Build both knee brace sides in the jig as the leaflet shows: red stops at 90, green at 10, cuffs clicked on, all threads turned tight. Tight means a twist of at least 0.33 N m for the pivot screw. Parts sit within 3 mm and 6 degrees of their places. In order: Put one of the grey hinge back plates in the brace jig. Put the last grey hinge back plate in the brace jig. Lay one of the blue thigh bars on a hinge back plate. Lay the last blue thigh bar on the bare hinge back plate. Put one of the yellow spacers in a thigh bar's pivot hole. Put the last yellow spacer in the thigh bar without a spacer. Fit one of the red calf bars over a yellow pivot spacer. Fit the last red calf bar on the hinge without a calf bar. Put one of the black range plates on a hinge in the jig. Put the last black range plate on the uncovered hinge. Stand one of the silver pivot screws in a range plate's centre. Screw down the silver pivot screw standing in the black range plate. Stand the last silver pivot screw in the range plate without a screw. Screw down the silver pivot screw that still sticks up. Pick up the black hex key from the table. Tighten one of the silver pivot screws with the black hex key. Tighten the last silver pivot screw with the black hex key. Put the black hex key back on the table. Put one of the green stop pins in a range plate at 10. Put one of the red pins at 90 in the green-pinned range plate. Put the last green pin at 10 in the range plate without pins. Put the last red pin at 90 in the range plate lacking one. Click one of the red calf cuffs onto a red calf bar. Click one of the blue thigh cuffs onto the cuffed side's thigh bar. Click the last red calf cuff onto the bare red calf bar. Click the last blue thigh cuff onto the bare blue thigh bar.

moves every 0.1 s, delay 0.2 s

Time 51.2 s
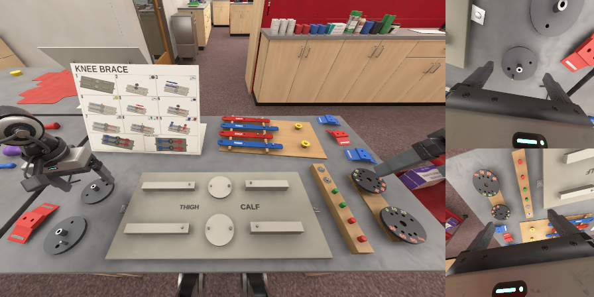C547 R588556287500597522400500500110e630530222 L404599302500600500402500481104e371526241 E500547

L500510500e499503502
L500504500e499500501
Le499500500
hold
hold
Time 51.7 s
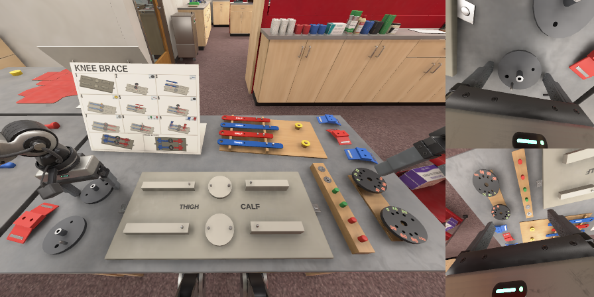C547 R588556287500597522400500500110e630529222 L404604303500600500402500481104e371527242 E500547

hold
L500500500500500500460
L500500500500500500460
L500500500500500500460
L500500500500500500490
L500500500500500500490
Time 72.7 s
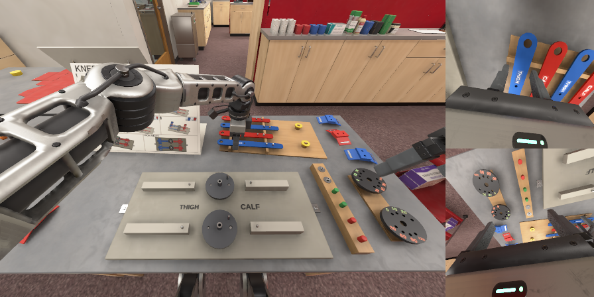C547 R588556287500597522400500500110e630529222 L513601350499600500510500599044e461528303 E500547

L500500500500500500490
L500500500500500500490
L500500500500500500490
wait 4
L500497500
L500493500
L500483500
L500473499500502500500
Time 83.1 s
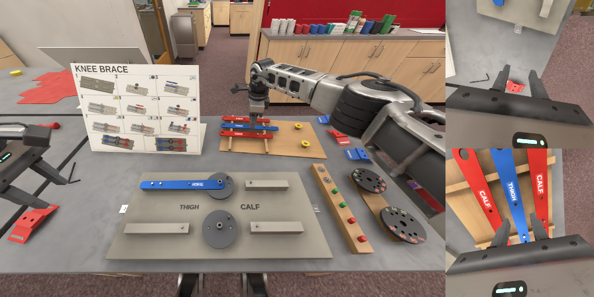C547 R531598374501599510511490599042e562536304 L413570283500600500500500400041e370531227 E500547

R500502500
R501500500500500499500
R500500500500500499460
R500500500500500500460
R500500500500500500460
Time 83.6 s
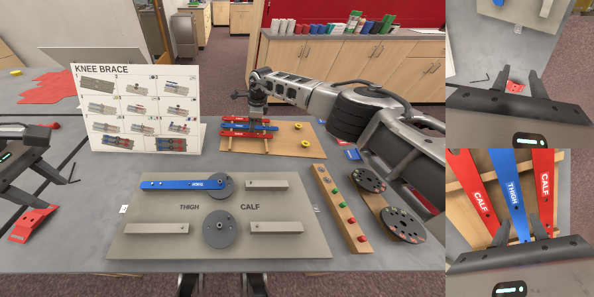C547 R531601374501599510510490599042e561537304 L413570283500600500500500400041e370531227 E500547

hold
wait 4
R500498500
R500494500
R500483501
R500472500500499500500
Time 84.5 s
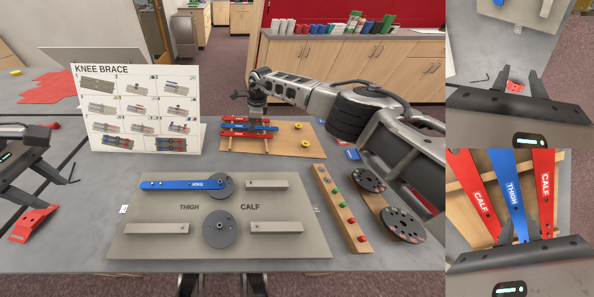C547 R531601374502599510510490599026e562536304 L413570283500600500500500400041e370531227 E500547

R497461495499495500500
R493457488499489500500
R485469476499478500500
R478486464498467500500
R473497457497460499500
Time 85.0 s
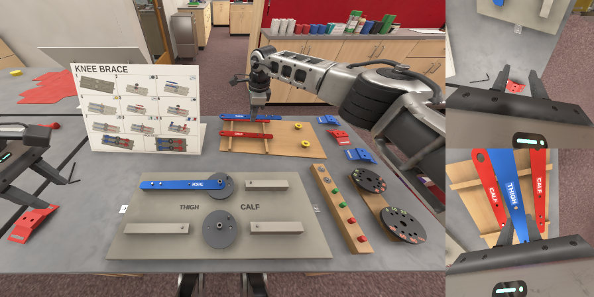C547 R529583371500599510498490599027e568527304 L413570283500600500500500400041e370531227 E500547

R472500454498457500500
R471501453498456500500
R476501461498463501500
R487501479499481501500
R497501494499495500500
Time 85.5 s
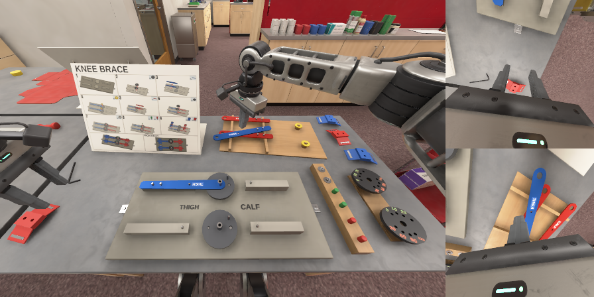C547 R515581347495600506430493571000e576526302 L413570283500600500500500400041e370531227 E500547

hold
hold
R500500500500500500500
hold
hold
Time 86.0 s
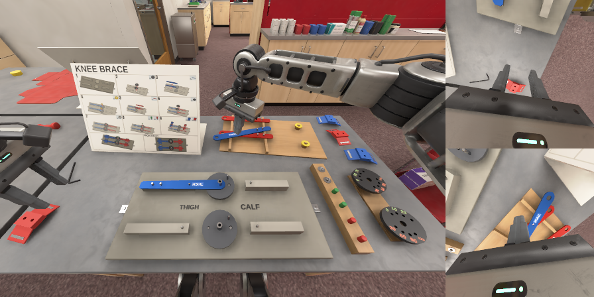C547 R513581344495600504423493563000e576527302 L413570283500600500500500400041e370531227 E500547

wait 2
R500500505500505500538
R499500512499512499500
R498501521497523499500
R497502529497532498500
R497507530497532498500
R498511526498527498500
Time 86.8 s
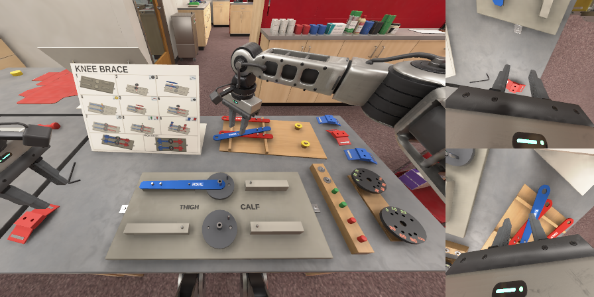C547 R512582351497600502442496581038e568527304 L413570283500600500500500400041e370531227 E500547

R499512517499518499500
R499510509500510499500
R500506504
hold
hold
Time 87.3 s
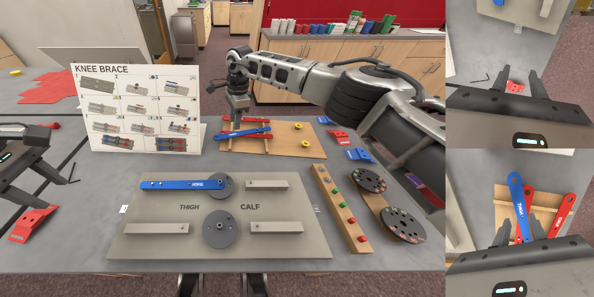C547 R511587361500600499474501597038e557529305 L413570283500600500500500400041e370531227 E500547

R500500500
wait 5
R500505500
R500512500
R500522500
R500527500
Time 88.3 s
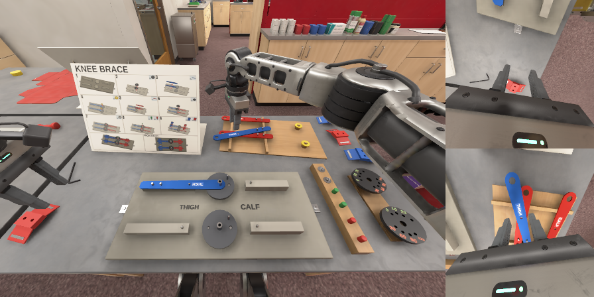C547 R512588361500600500474500597038e557530305 L413570283500600500500500400041e370531227 E500547

R500523500
R499516500
R499508500
hold
hold
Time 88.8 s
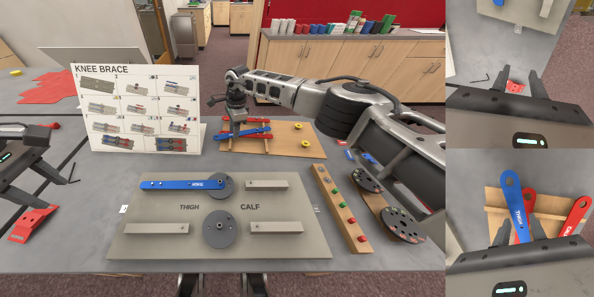C547 R511599361500600500474500597038e555536304 L413570283500600500500500400041e370531227 E500547

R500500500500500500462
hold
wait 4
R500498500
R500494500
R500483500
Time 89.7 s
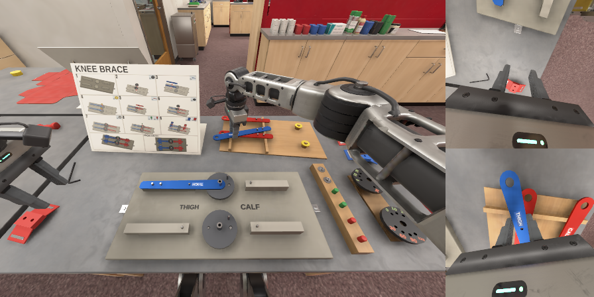C547 R511599361500600500474500597028e555535304 L413570283500600500500500400041e370531227 E500547

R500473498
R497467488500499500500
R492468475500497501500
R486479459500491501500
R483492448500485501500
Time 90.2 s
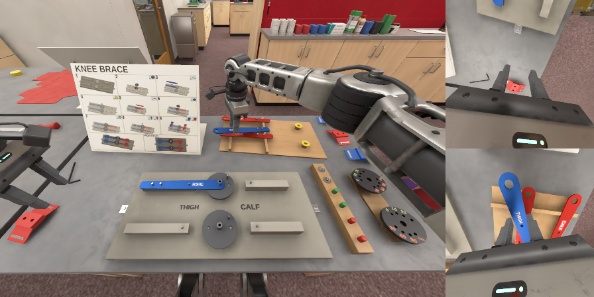C547 R510587357500600500473500596021e561528304 L413570283500600500500500400041e370531227 E500547

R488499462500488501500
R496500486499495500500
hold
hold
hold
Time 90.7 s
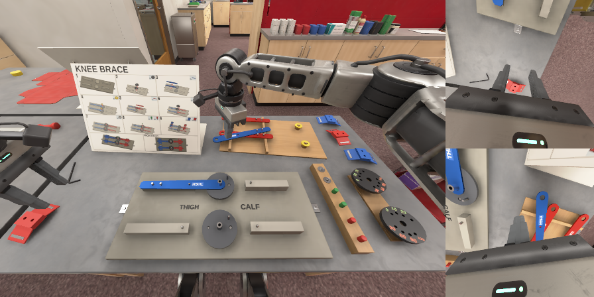C547 R505583341499600501458499591000e568527304 L413570283500600500500500400041e370531227 E500547

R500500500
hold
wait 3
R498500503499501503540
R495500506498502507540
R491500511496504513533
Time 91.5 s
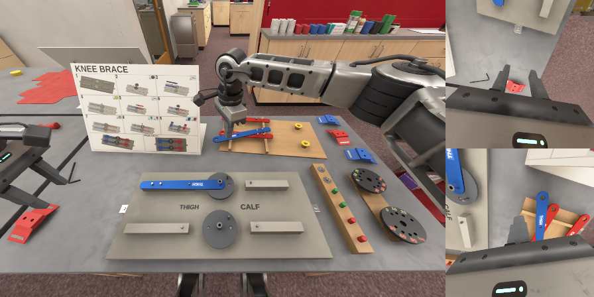C547 R505583341497600500458499591012e568527304 L413570283500600500500500400041e370531227 E500547

R487500516494505518500
R484500520491506522500
R483502520490506524500
R486508517492505520500
R491512512495504514500
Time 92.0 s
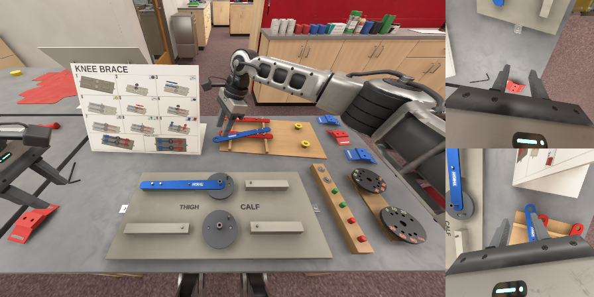C547 R497583350463592488468499595045e567535303 L413570283500600500500500400041e370531227 E500547

R494512507497503508500
R497509503499501504500
R499504501
hold
R500500500
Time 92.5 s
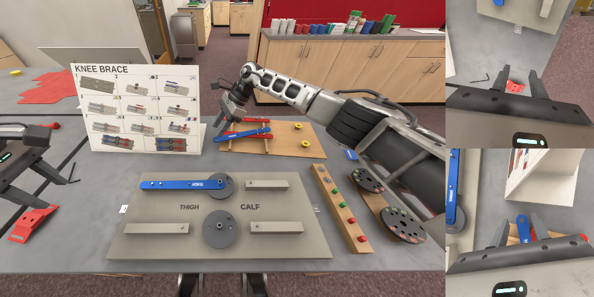C547 R495588353449585485471500596045e564541303 L413570283500600500500500400041e370531227 E500547

hold
hold
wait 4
R500506500
R500512500
R500521500499500500500
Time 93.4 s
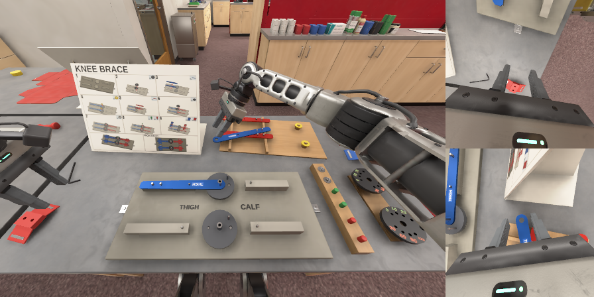C547 R495589353449585485471499596045e564541303 L413570283500600500500500400041e370531227 E500547

R500527500
R500524500
R500515500
R500507500
R500503500
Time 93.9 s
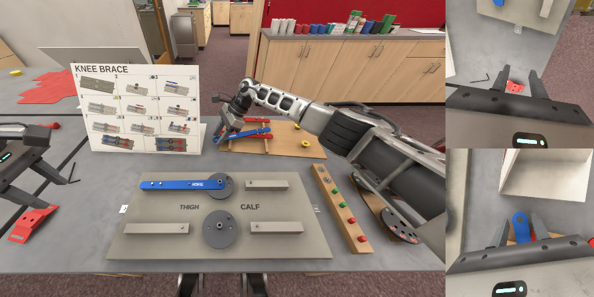C547 R494600353449585484471500596045e562547302 L413570283500600500500500400041e370531227 E500547

hold
R500500500500500500460
R500500500500500500460
R500500500500500500469
hold
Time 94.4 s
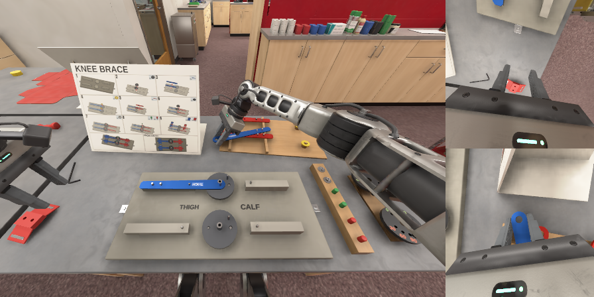C547 R494601353449585485471500596030e562547302 L413570283500600500500500400041e370531227 E500547

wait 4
R500498500
R500495500
R500491500
R500488500
R500487500
R500488500
R500491500
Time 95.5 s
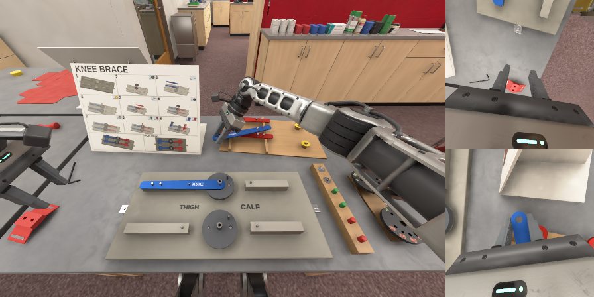C547 R494597353449585485471500596030e563545302 L413570283500600500500500400041e370531227 E500547

R500494500
R500497500
hold
hold
hold
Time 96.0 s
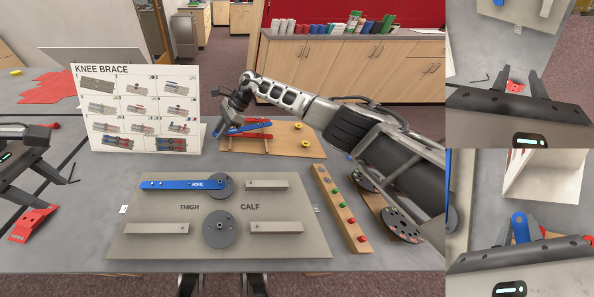C547 R494593353449585485471500596030e563544303 L413570283500600500500500400041e370531227 E500547

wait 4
R500500499500502500500
R501500498500504500500
R502501497500508499500
R501501496500511499500
R502501496500514500500
R502502495500516500500
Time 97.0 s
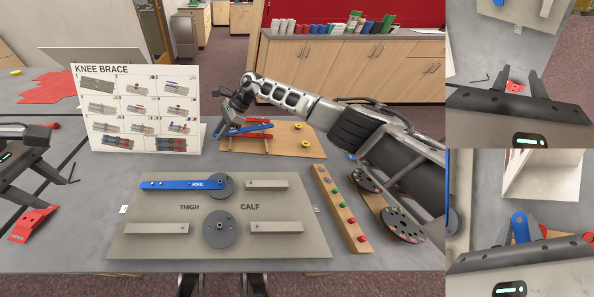C547 R495594352449585489480500598030e569544302 L413570283500600500500500400041e370531227 E500547

R502505494500514500500
R501508495500511501500
R501512497500507501500
R501515499500503500500
R501513500
